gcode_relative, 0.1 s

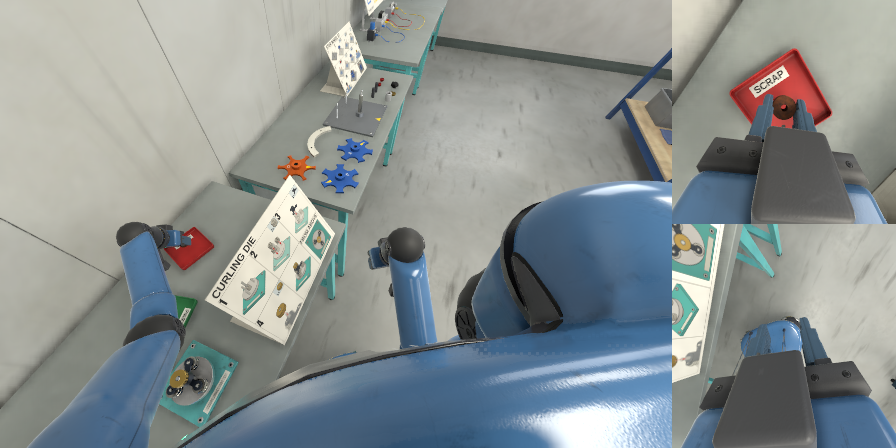R 340 -270 159, 29 -6 -96, -20 -98 0, 44. L 717 305 59, 43 -12 -90, -27 -96 0, 31. Base. Camera 96 -28 820, 52 -22 -82, -39 -92 0

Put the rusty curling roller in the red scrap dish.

T2 G91 G1 X-0.8 Y-0.3 Z-10.8 A0.0 B0.1 C0.3 S0.5
